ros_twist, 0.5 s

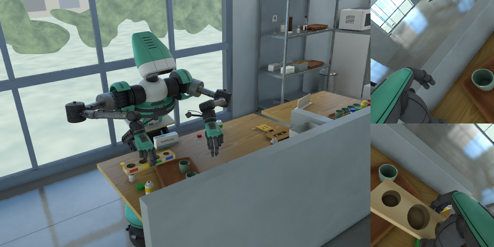R 535 -278 145, -9 1 -100, 100 -3 -9, 52, tips 15 12 124, 24 79 125, 7 79 125, -10 43 56, -22 41 51. L 652 5 153, 7 -2 -100, -93 36 -8, 70, tips 15 -4 125, 24 -90 126, 6 -89 125, -10 -41 66, -22 -39 59. Base. Camera 1815 -854 913, -78 48 -39, 54 84 -6

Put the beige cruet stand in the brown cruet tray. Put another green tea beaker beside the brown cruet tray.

right_twist: {linear: {x: -0.005, y: 0.060, z: -0.010}, angular: {x: -0.02, y: 0.00, z: 0.71}}
right_gripper: {position: 0.037}
right_thumb: {thumb_x: 0.000, thumb_y: 0.000, thumb_z: 0.000}
right_index: {index_x: 0.000, index_y: 0.000, index_z: 0.000}
right_middle: {middle_x: 0.000, middle_y: 0.000, middle_z: 0.000}
right_ring: {ring_x: 0.000, ring_y: 0.000, ring_z: 0.000}
right_little: {little_x: 0.000, little_y: 0.000, little_z: 0.000}
left_twist: {linear: {x: 0.013, y: 0.237, z: 0.046}, angular: {x: -0.01, y: 0.01, z: 0.31}}
left_gripper: {position: 0.070}
left_thumb: {thumb_x: 0.000, thumb_y: 0.000, thumb_z: 0.000}
left_index: {index_x: 0.000, index_y: 0.000, index_z: 0.000}
left_middle: {middle_x: 0.000, middle_y: 0.000, middle_z: 0.000}
left_ring: {ring_x: 0.000, ring_y: 0.000, ring_z: 0.000}
left_little: {little_x: 0.000, little_y: 0.000, little_z: 0.000}
cmd_vel: {linear: {x: 0.000, y: 0.000}, angular: {z: 0.000}}
